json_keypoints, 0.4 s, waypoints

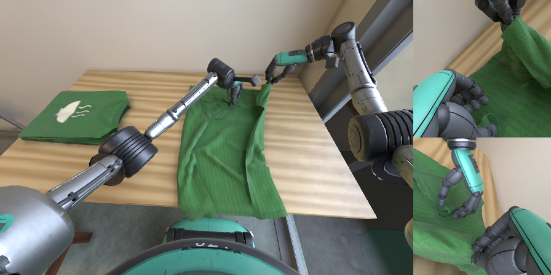R 676 -230 914, 12 21 -97, 26 94 24, 0, tips 15 38 125, 22 51 126, 4 49 126, -12 47 122, -28 49 110. L 646 -96 844, 5 -13 -99, -91 39 -10, 30, tips 15 -24 125, 21 -69 126, 4 -69 125, -12 -69 122, -28 -71 109. Base. Head 3 46. Camera 149 4 1249, 57 4 -82, 5 -100 -1
{"right": {"points": [660.8, -254.9, 1029.9, 673.1, -239.0, 911.2, 678.3, -220.3, 915.9], "thumb": [15.0, 38.0, 125.1], "index": [21.8, 50.9, 125.8], "middle": [4.0, 49.4, 126.0], "ring": [-12.4, 47.1, 121.9], "little": [-27.9, 49.2, 109.5]}, "left": {"points": [639.4, -80.6, 962.6, 623.2, -86.6, 841.3, 668.7, -106.2, 846.4], "thumb": [15.4, -24.3, 124.5], "index": [21.0, -69.3, 125.5], "middle": [3.9, -69.0, 125.4], "ring": [-12.3, -69.4, 122.0], "little": [-27.9, -70.9, 109.4]}, "base": [0.0, 0.0, 0.000], "head": [0.051, 0.798]}

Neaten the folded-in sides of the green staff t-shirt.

{"right": {"points": [660.8, -254.9, 1029.9, 673.1, -238.9, 911.2, 678.4, -220.2, 916.0], "thumb": [21.0, 82.8, 98.7], "index": [17.7, 24.1, 111.6], "middle": [5.1, 36.1, 118.5], "ring": [-12.4, 47.0, 121.9], "little": [-27.9, 49.5, 109.5]}, "left": {"points": [633.0, -67.2, 1003.7, 613.8, -68.0, 882.7, 659.6, -87.7, 885.8], "thumb": [15.4, -24.5, 124.5], "index": [21.0, -69.0, 124.8], "middle": [3.7, -68.8, 124.8], "little": [-27.8, -71.1, 109.4]}, "base": [-0.2, 0.0, 0.000]}
